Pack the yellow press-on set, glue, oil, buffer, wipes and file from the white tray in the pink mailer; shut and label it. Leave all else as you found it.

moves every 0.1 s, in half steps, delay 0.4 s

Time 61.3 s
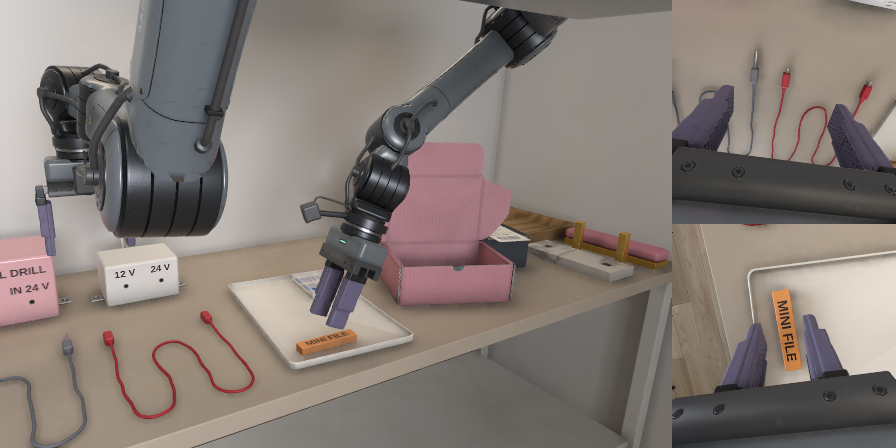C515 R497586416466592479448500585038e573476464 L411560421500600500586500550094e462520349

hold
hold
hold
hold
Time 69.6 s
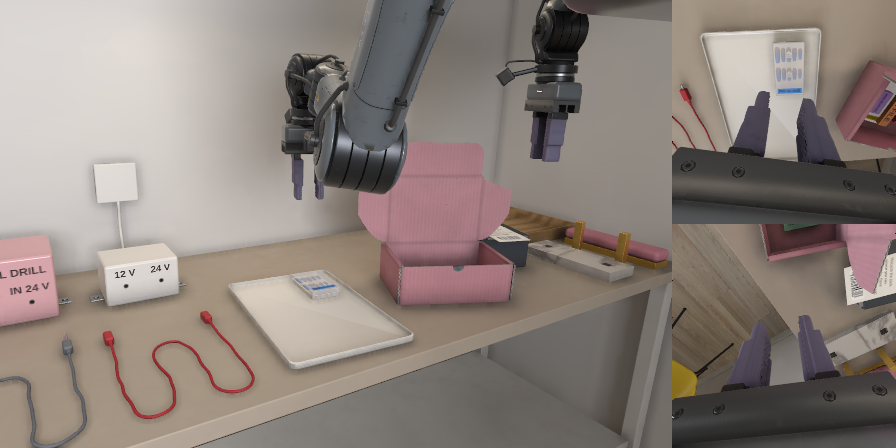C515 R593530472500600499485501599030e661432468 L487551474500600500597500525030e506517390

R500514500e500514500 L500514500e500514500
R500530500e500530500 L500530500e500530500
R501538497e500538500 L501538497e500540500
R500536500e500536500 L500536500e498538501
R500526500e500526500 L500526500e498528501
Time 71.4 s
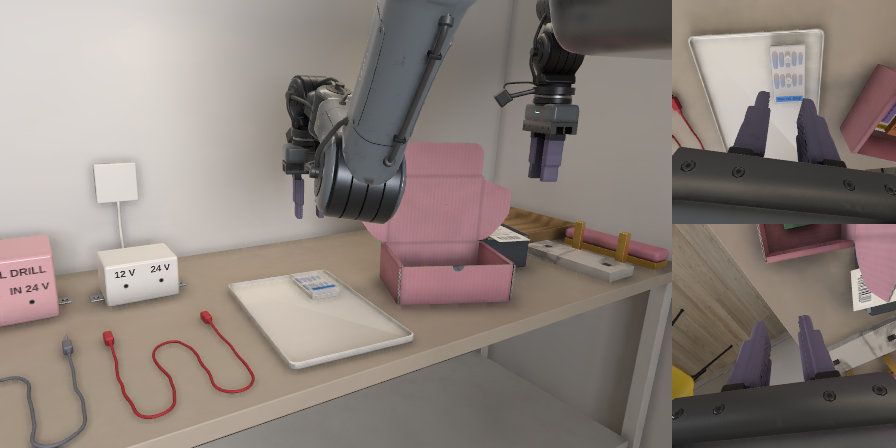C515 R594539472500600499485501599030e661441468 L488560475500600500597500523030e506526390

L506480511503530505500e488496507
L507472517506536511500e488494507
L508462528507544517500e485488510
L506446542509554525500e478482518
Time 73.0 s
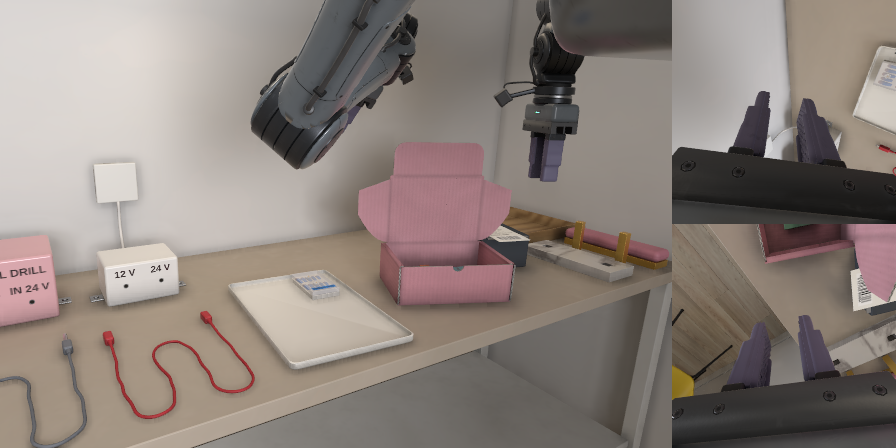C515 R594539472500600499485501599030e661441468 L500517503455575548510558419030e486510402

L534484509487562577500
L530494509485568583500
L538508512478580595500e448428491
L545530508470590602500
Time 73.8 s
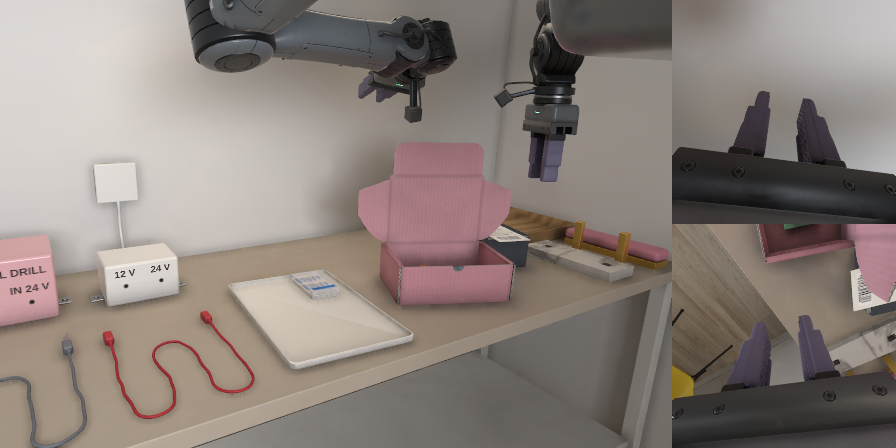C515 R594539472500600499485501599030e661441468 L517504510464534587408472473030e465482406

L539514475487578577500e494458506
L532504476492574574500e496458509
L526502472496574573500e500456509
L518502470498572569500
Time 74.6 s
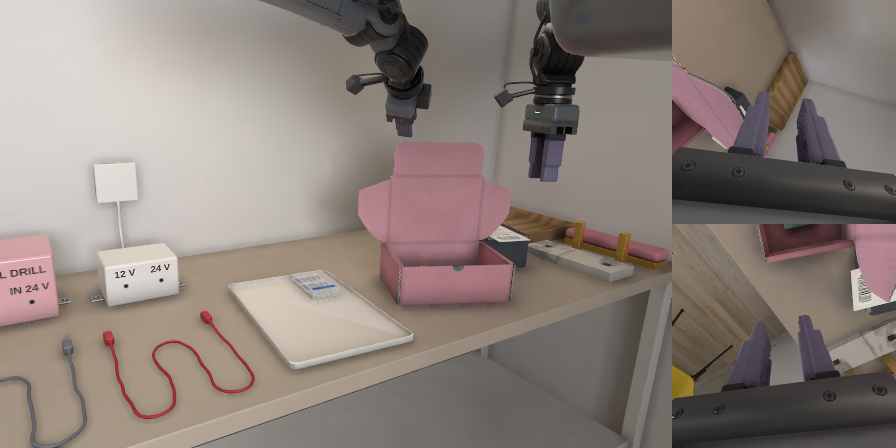C515 R594539472500600499485501599030e661441468 L536518500521559578533421552030e457462404

L482502458494568553500
L476502456492566549500
L473498458492564545500
L469496455492560540500
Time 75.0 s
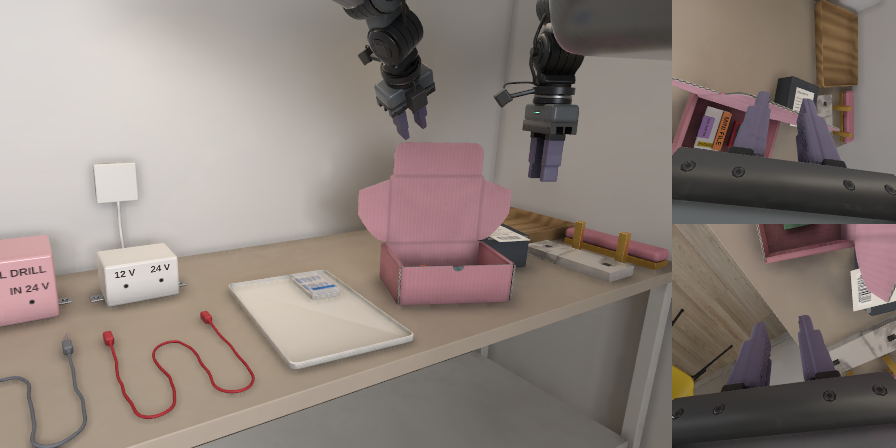C515 R594539472500600499485501599030e661441468 L536520492527573563586453519030e458451405

L468494456490558537500
L466492457488556533500
L467488459488552529500
L467488459489550526500
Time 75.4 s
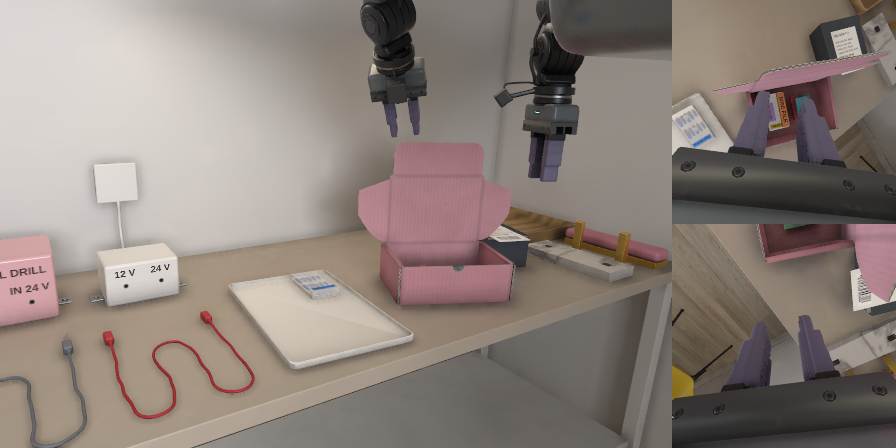C515 R594539472500600499485501599030e661441468 L531520482524586545595488472030e459442405

L467488459487546523500
L469486462485542519500
L470484466486540516500
L471482468488536516500
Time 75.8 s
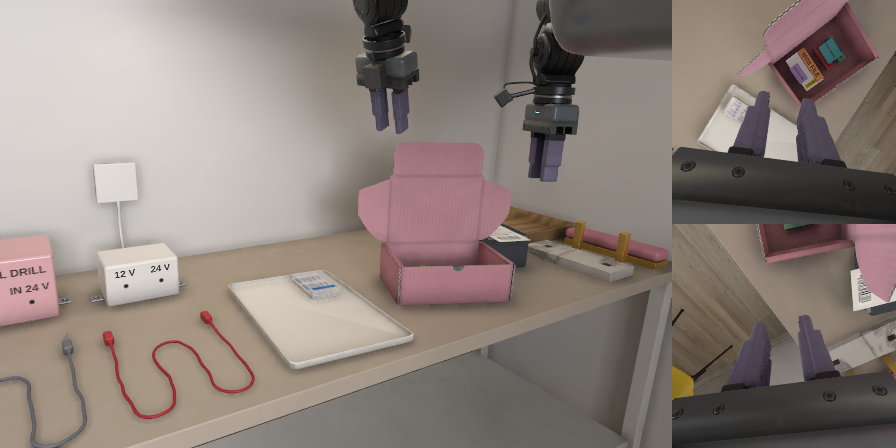C515 R594539472500600499485501599030e661441468 L523518472517594529575507434030e459434404

L474484468489532513500
L478486471490528510500
L480486475490524507500
L482486478489520506500
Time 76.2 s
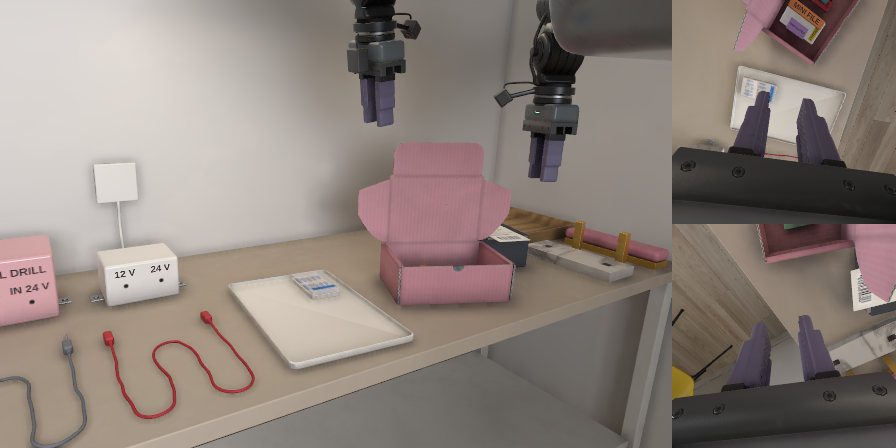C515 R594539472500600499485501599030e661441468 L516515463509598515547509412030e460428402

L485488481491518505500
L489490483493514504500
L491492487495510503500
L494494492496508502500
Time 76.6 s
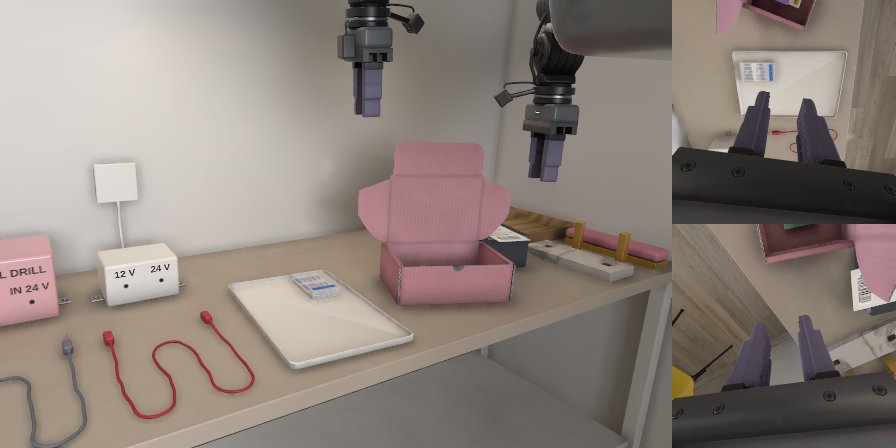C515 R594539472500600499485501599030e661441468 L511511457504600506526505404030e460424400

L495496496496506502500
hold
hold
L499500498
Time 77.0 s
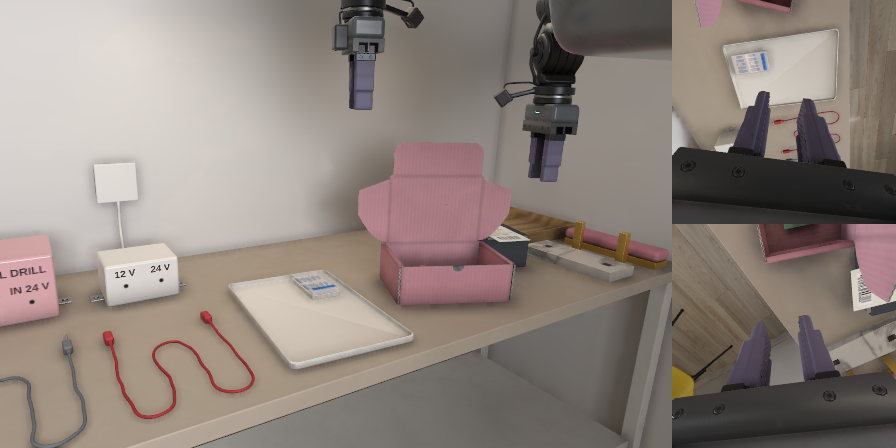C515 R594539472500600499485501599030e661441468 L509509453501600500515500401030e461421399

hold
hold
hold
R497496515 L504506516e516486509
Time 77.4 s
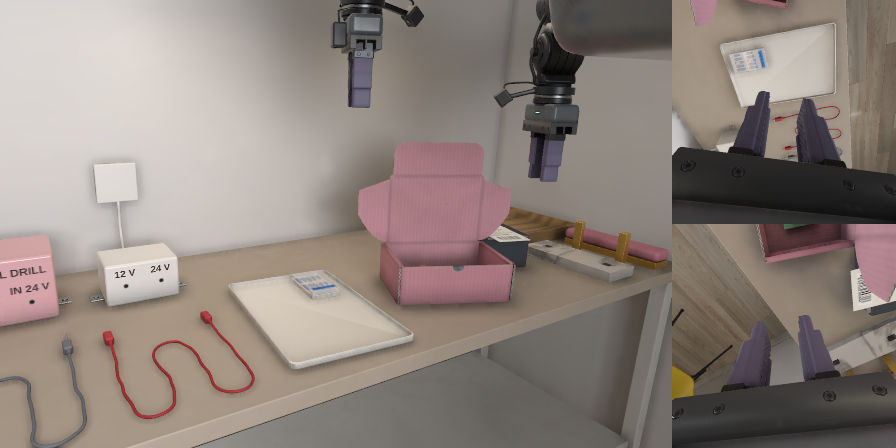C515 R594539472500600499485501599030e661441468 L508508452500600498512498401030e461421400

R492492532 L508516532e530482522
R489486547 L513524554e537496539
R484484556 L516534573e545514555
R483484566 L521544586
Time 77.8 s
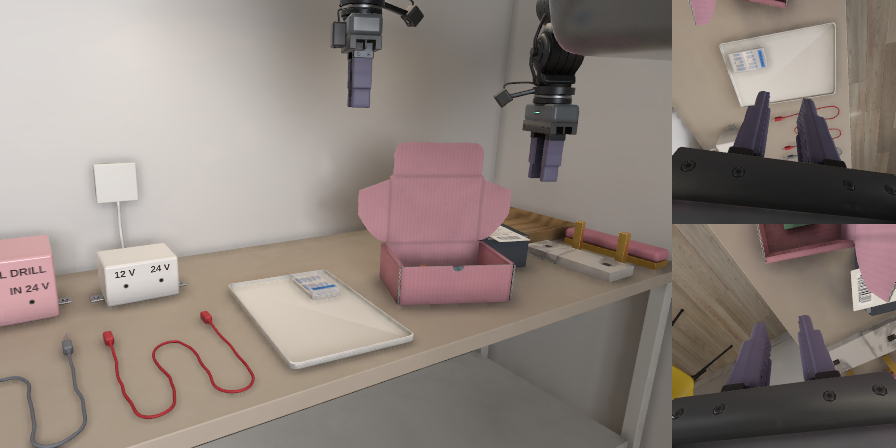C515 R594539472500600499485501599030e661441468 L508508453500600498512498401030e461421399

R482486568 L522548592
R484490563 L523554594503502501500
R484498556 L522560588
R488506545 L520566571
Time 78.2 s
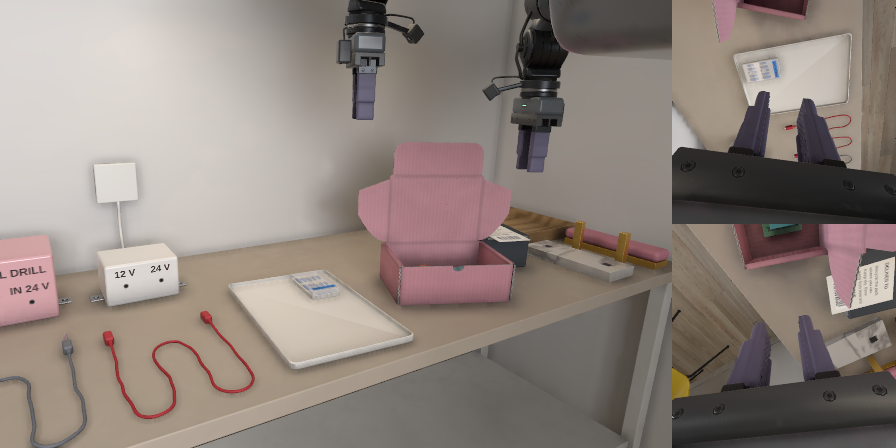C515 R591536483500600499485501599030e658440468 L511515466500600498512498401030e469420408

R491512534 L514566552
R494518523 L507554530
R498520513 L502538512
R497514504 L500520504
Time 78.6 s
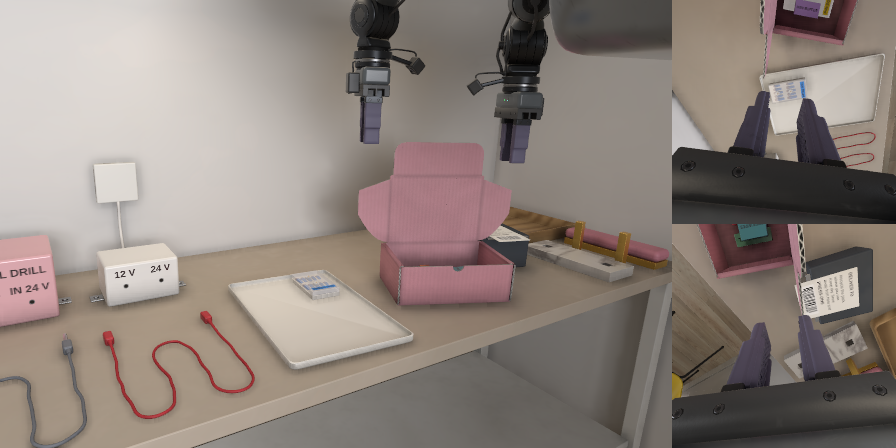C515 R587534497500600498485502599030e650439469 L516527486500600498511498401030e484429423

R498504501
L500500500
hold
hold
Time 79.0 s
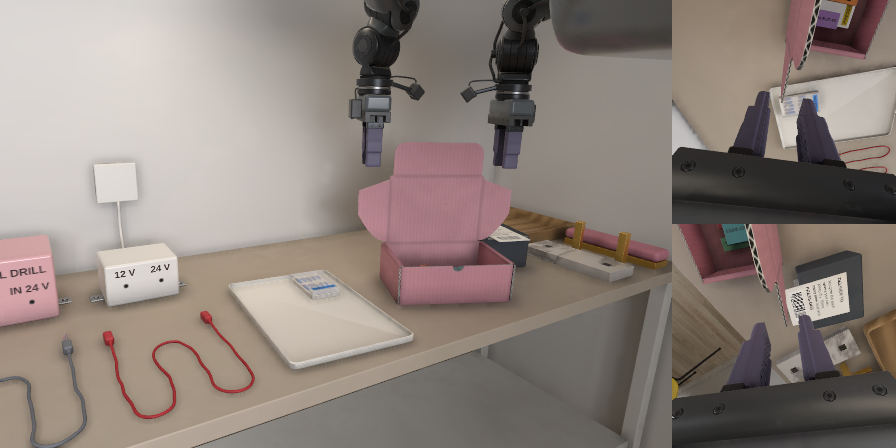C515 R586538501500600498485502599030e646442470 L517538492500600499511499401030e492438428

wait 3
R498500501
hold
R499500498
hold
R500508500 L500508500
R502526499 L499526498500498500500
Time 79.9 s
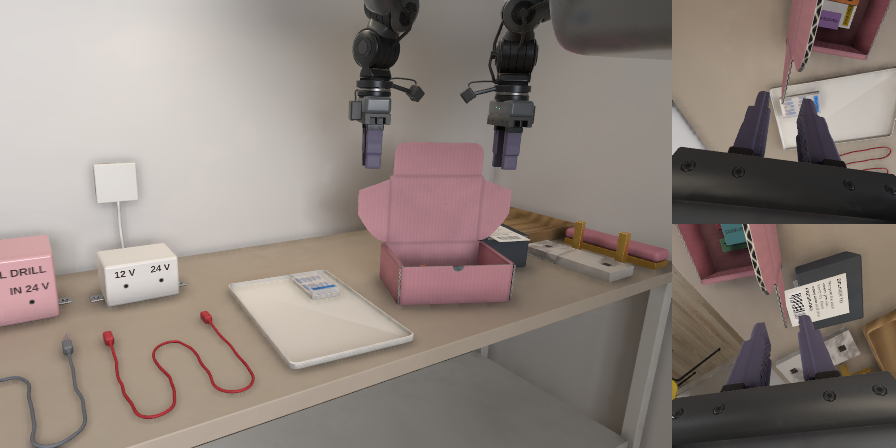C515 R586538501500600499485501599030e646442470 L517538492500600499511499401030e492438429

R503542496500502500500 L499542498
R503554496 L501554497
R499552498502502499470 L500554500502500499471
R499544498 L500544500
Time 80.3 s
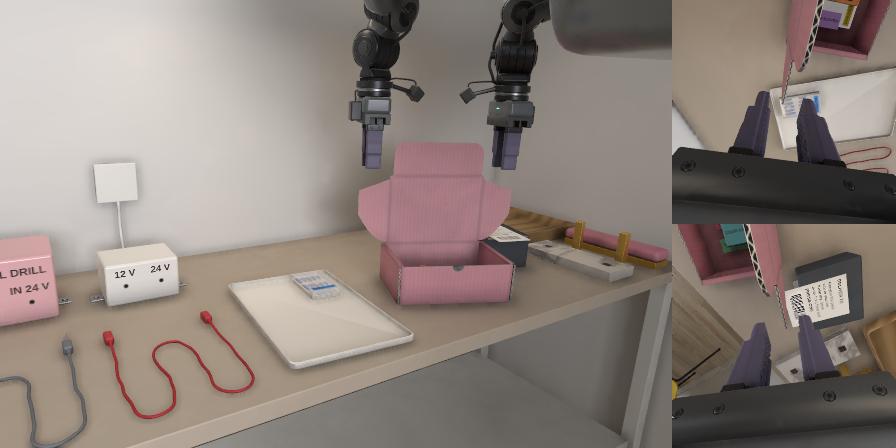C515 R585539501500600499485501599030e646442470 L517539492500600499511499401030e492439429

R500528500 L498528501
L500512500
hold
R500500500
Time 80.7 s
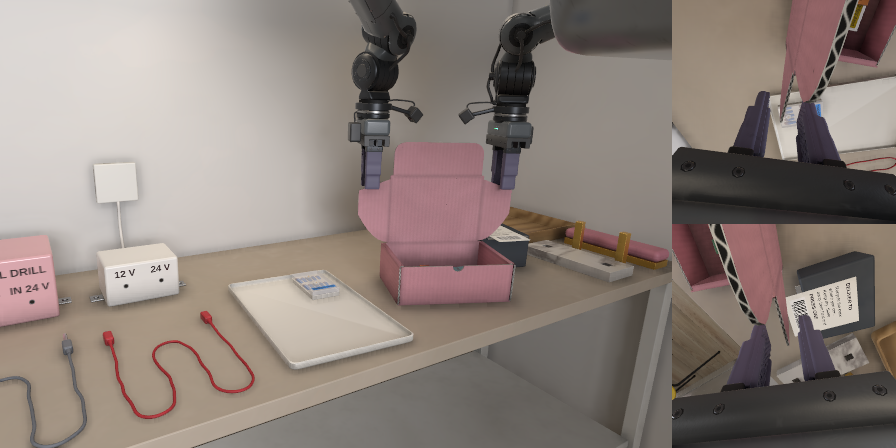C515 R586549501501600499486501599030e644448471 L517550491500600499512499401030e493446430

hold
hold
hold
hold
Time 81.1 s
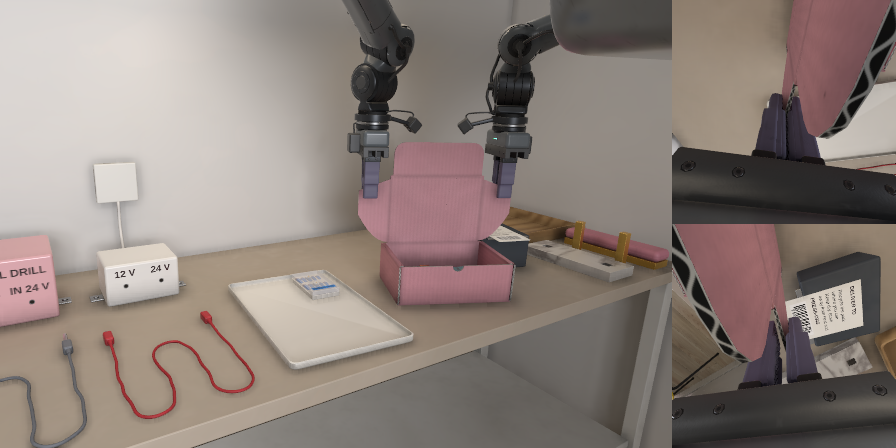C515 R586553501500600500487501599005e644450471 L517553492500600500512500401002e493448430

R499502494500514500500 L503502494498484501500
R500502487498532501500 L505502488498466501500
R498502483501546502500 L508502482499454503500
R496502480501556502500 L511502478499444503500
R492504477501562502500 L513504477498440501500
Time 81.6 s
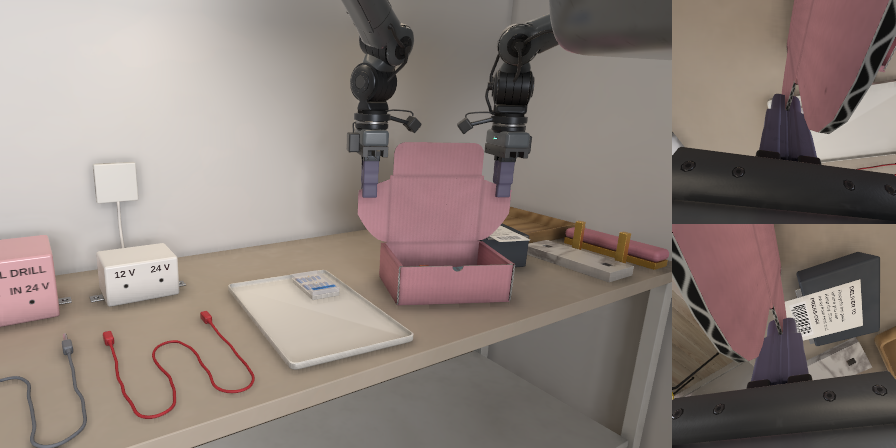C515 R586553501501600499488501599002e644450471 L517553491500600500514500401002e493448430

R490504478501562502500e505510502 L516504478500438500500
R488504477502562504500 L518504479501438502500
R486504478504562503500 L520504478503440501500
R485506476506560503500 L523504479504440500500
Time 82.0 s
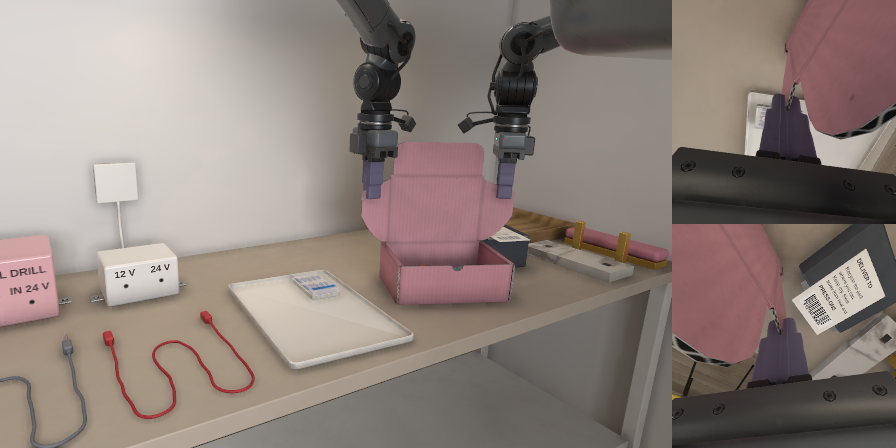C515 R586553497500600500525500597002e646453471 L518553488500600500549500413002e489449429

R483506477507560505500 L524506481506440499500
R482508478510560506500 L524508481508440498500
R481510476514560509500 L524510481512442496500
R481514474519556510500 L524512478518444495500
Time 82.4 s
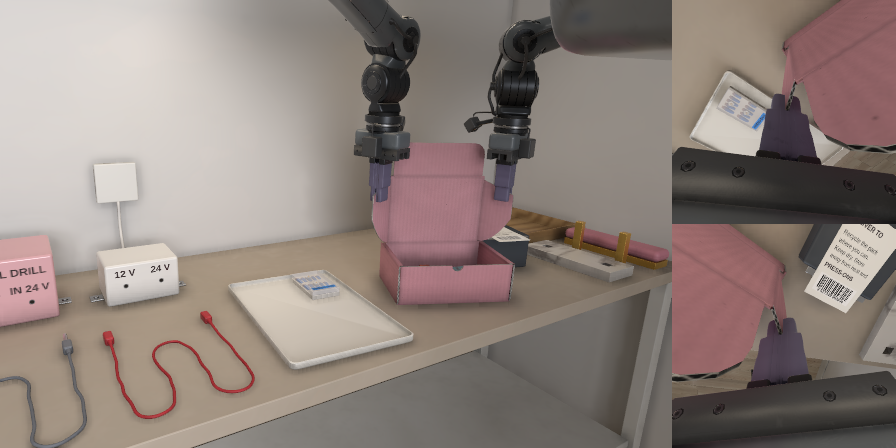C515 R583553492500600502566498575002e648455470 L522553483499600503583502445002e484453426

R483518473525552514500 L523516474524446494500
R486524469534544516500 L521524471536456495500
R491532466542534516500 L517532468543466495500
R497540465550520514500e467540497 L513538468551482498500
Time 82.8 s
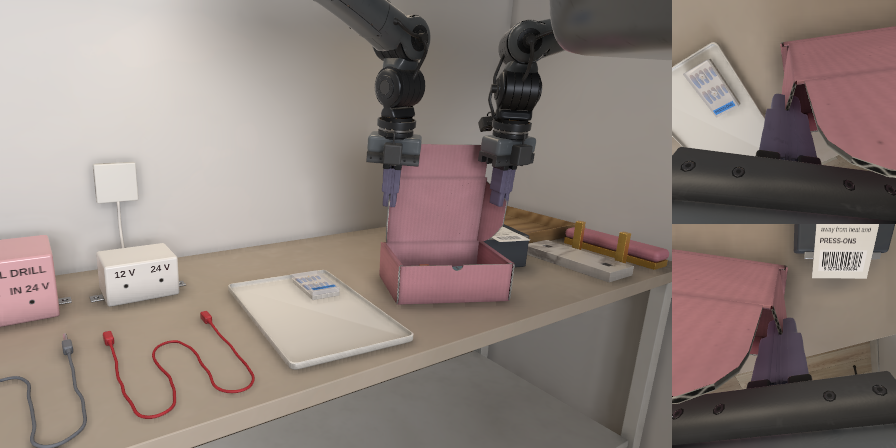C515 R580554487498599513592497538002e649459470 L526554480498599513599504487002e480457424

R503544467553506510516 L508542468554496503500
R502538474547502507500 L504538473545500503500e484530479
R501530481534500504500 L501530481533500503500
R498516492519500501500 L498516492517500502500
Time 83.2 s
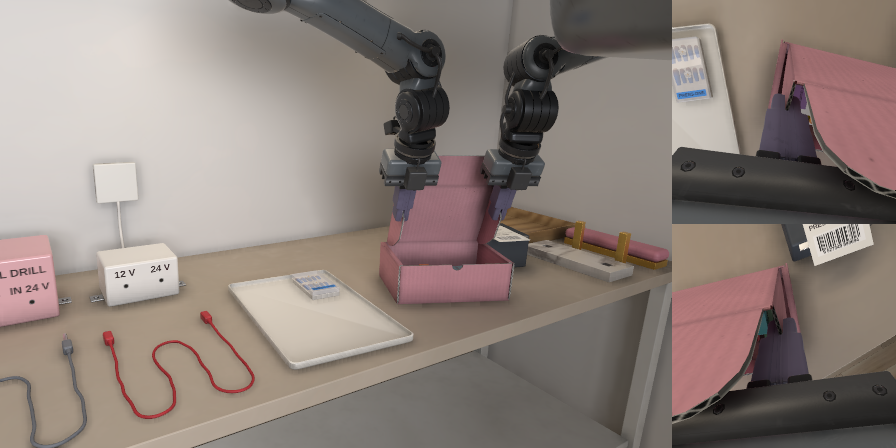C515 R578560480494591542600502509002e648466469 L531560474493590542598498518002e473464419

hold
R499500503500500500500 L500500500500500500500
L500500500
hold
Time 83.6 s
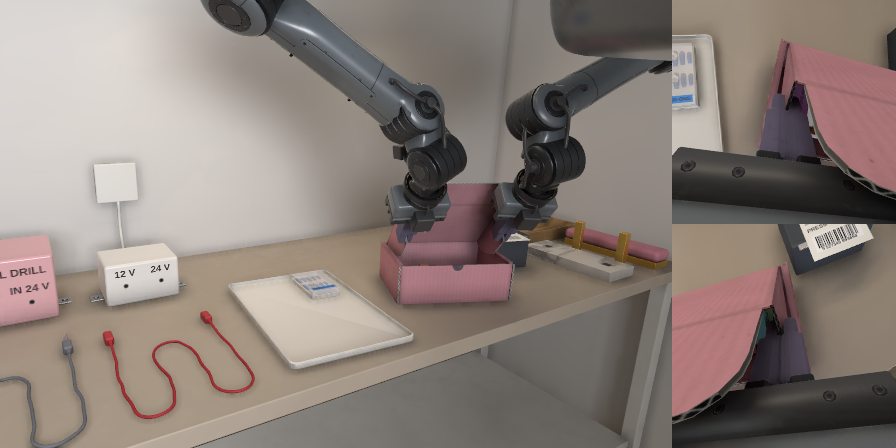C515 R578567475490573568599505509012e637477467 L531567469490573568598496518002e470471415

hold
hold
hold
R500486484e477490503
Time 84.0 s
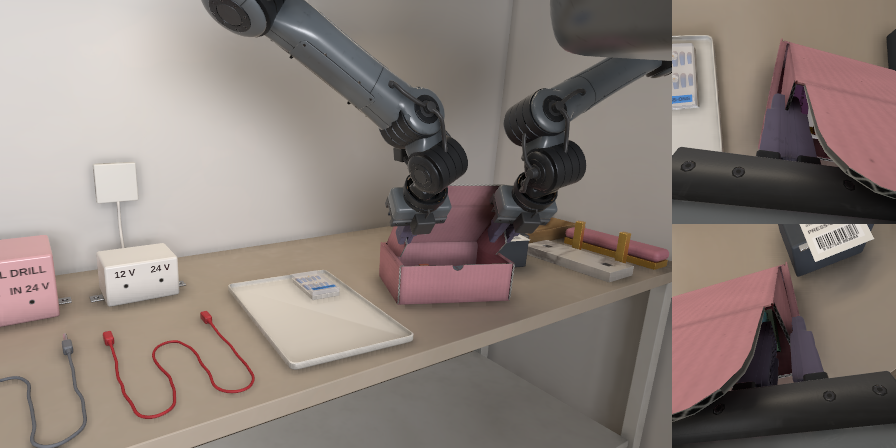C515 R578567475490572569599505509018e636479467 L531567469490572568598496518002e470471415

R498470467498498501503e411426507
R500450453497498504500e362368501
R505428445496498502510e362356483
R504414444490496503500e409358474
R495410453487496505517e459354474
R483418477483494507500e524378490
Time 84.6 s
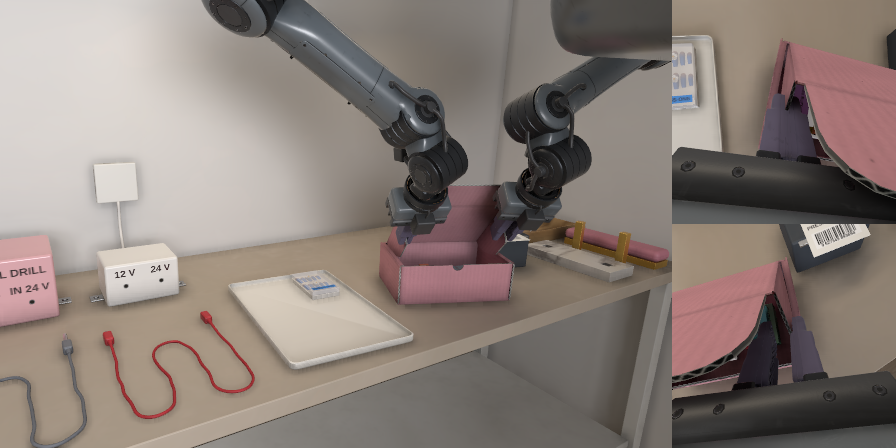C515 R578564471489573568599506510018e628472468 L531567469490572568598496519002e470471415

R468432499481492508508e579414508
R458448527481492508500
R447468549480492509508
R438492571479490511500
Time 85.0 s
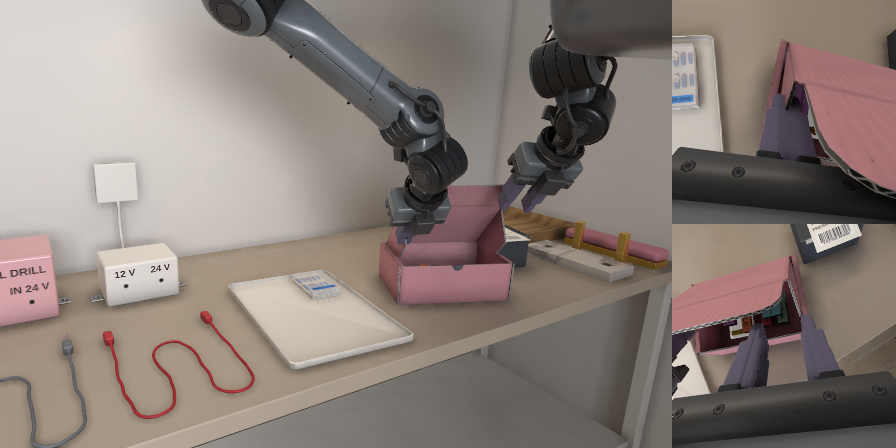C515 R578546460484576563599510512035e607440463 L531567469490572568598496518002e470471415

R433514588479490511507e578524515
R436536593478490510500e541540512
R440552591480490509500e514554513
R448570585481490510500e493566513
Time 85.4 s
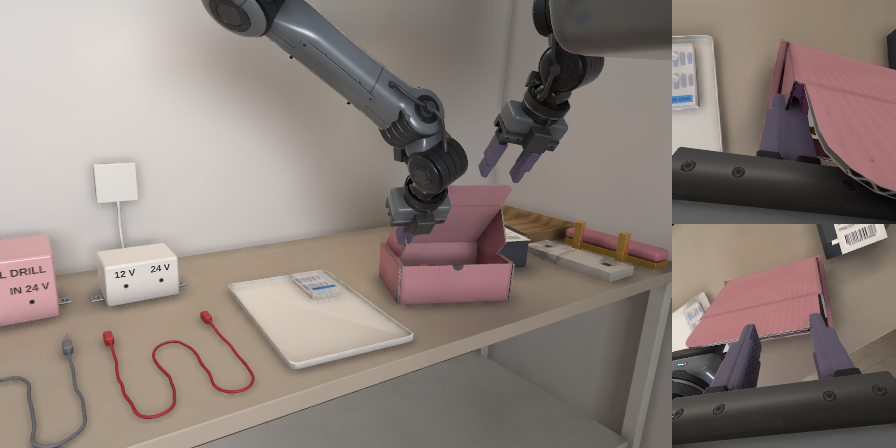C515 R569535465477583550597518515051e627428466 L531567469490572568598496518002e470471415

R452582575482490509500e488584511
R461596566481490508500e482604509
R467604556481492508503
R474606541481492508500
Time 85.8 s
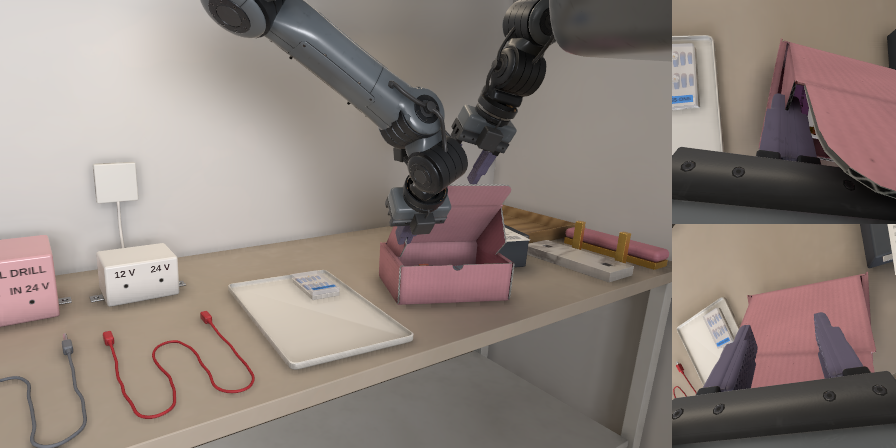C515 R555542484468588534594527519058e637436469 L531567469490572568598496519002e470471415

R482604526483492507500
R491584509488496504500
R496560497494498501500 L500500500502500499516
R500542491496498502500
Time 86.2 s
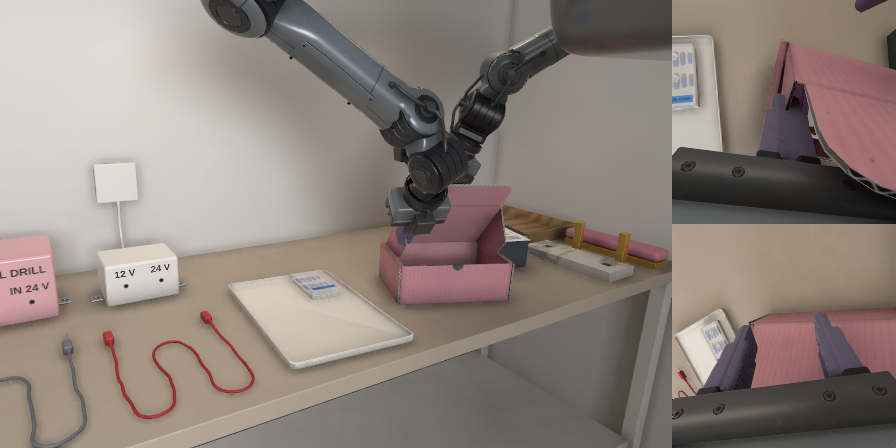C515 R546562499461590519591535520058e632456470 L531567469490572568598496519002e470472415

R502530487
R502516492
hold
hold
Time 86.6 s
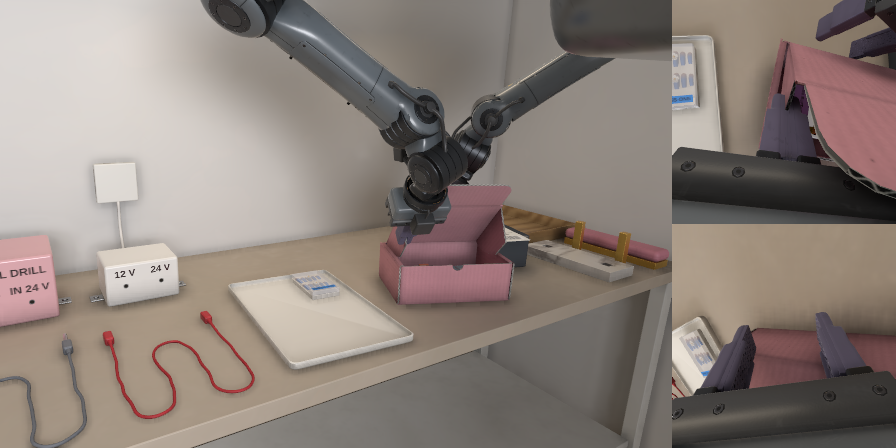C515 R543581502458590508590540520061e625471467 L531567469490572568598496518002e470471415

hold
hold
hold
hold
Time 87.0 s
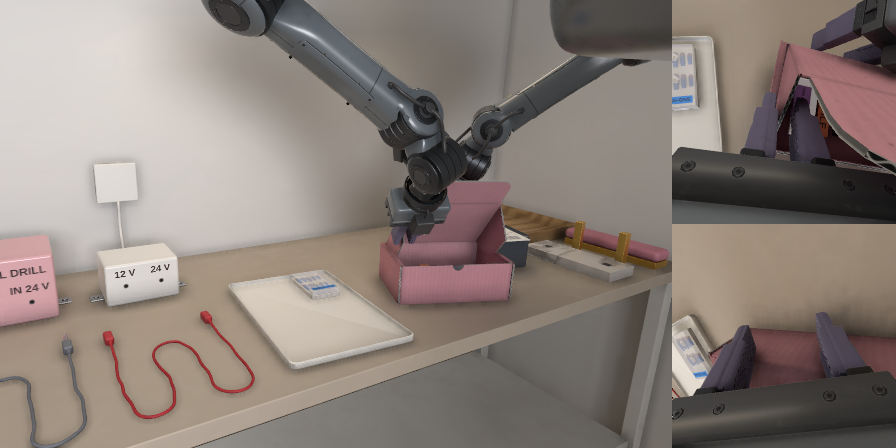C515 R543584501458590507589540521061e625474466 L531567469490572569598496519018e470471415

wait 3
L501488486
L504474473500502500503
L507466462496510500500
L511458458493522499512
L519460458487544500500e463436477
L527468461480562504521e451454458
L535470463478572505500
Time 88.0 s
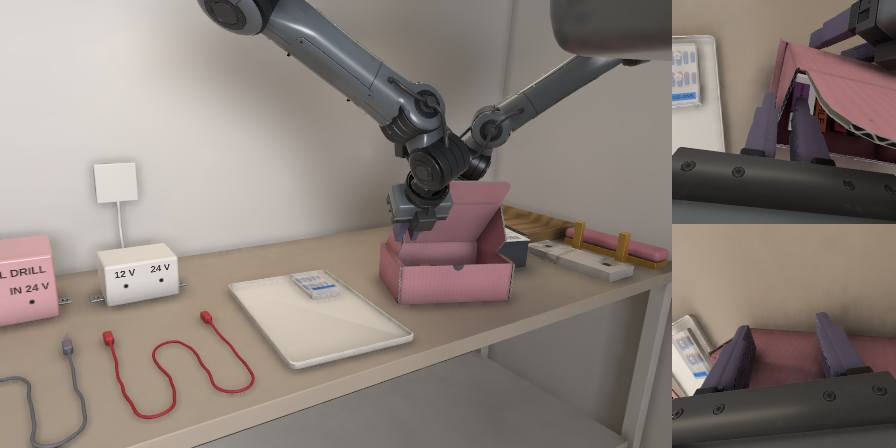C515 R543584501458590507589540521061e625474466 L532564466491572569598496518018e468471413

L538472466479576507510
L539472470481576510500
L539474470482576514505
L538474473484574517500
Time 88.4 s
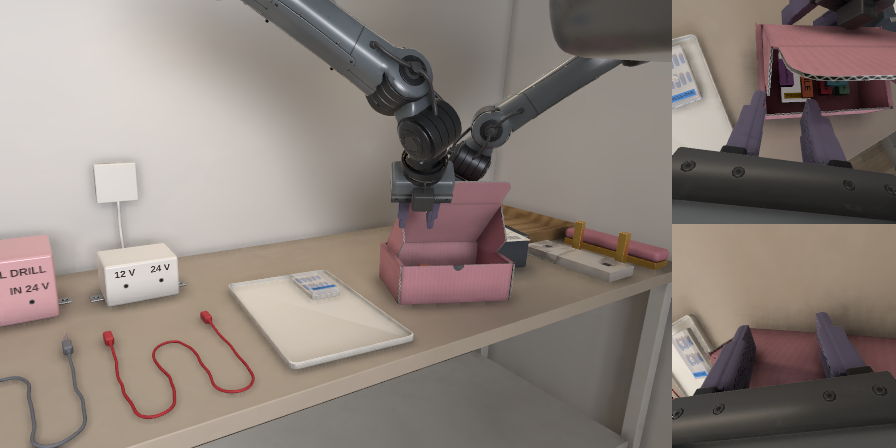C515 R543584501458590507589540521061e625474467 L536556457510579561599497487039e460461407

L535476477485574519500e548442543
L533476480488572520500e558444546
L528476485492566518500e560452541
L523482488494550514500e551464532
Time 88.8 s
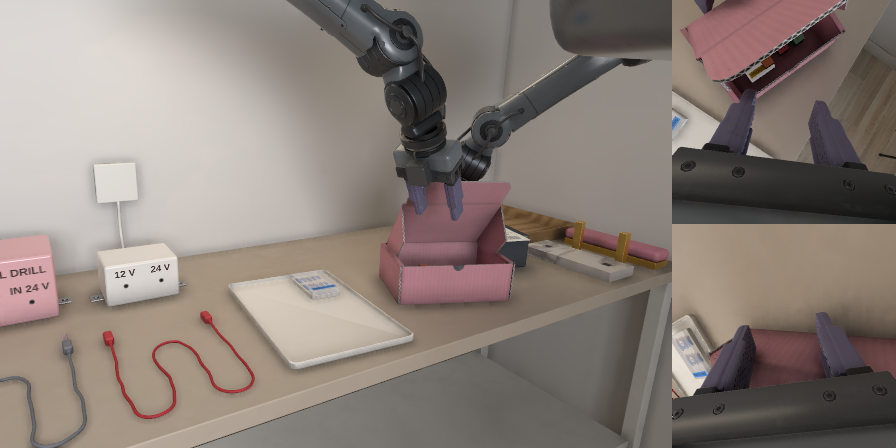C515 R543584501458590507589540521061e625474466 L545550450532588535576499435054e459450407

L514488492498532510500e538476520
L507494496500516504500
L502500499
hold
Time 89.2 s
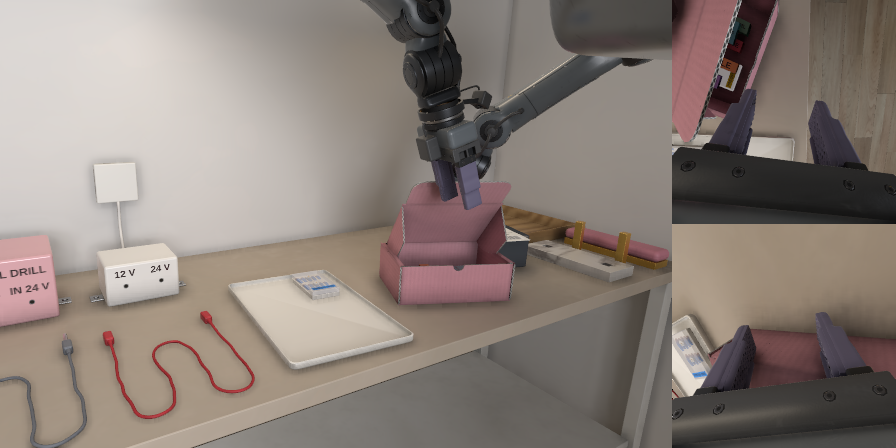C515 R543584501458590507589540521061e624474466 L552544445531595510531500405054e471438416

L500500500500500500500
L501500502
R502502499 L501500515500502500500
R504502498502502499500 L499498528
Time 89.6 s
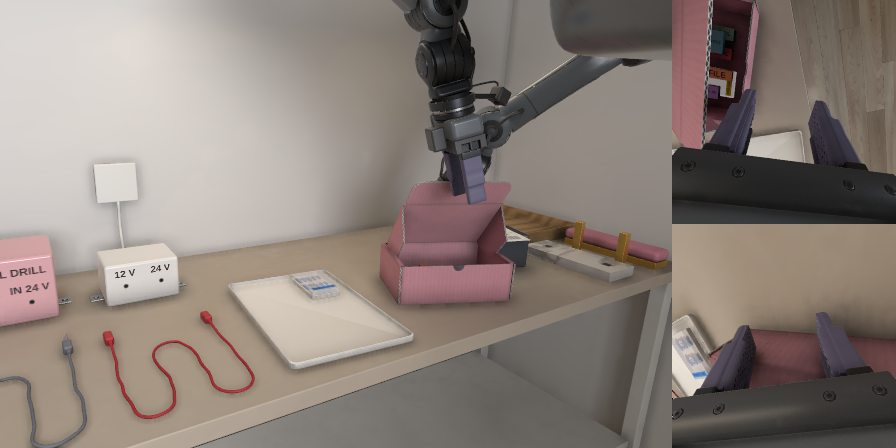C515 R543584501458590507589540521061e624474466 L554542444527596504516500401054e476435419

R504502498 L498500530
L496504527
R502502499501500502500 L497506520
L499506512
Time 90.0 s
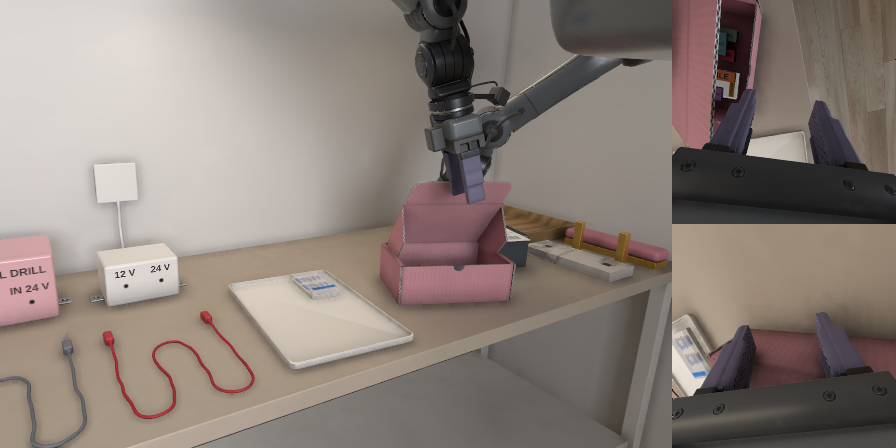C515 R543584500458590507589540520061e625474466 L554542447527596504515500401054e477435420

R501502497 L500510504
L499514503
L501516497
L501518493501500502500
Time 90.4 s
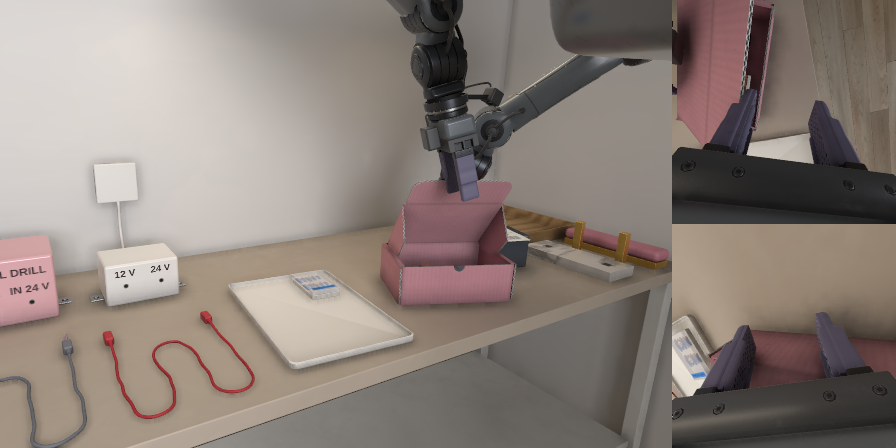C515 R544584501458590508590540520061e625474467 L553543452528596504514500401053e478435420

L502522487
L502528483503500501500
L502536483507500501500
L500544484510500502500
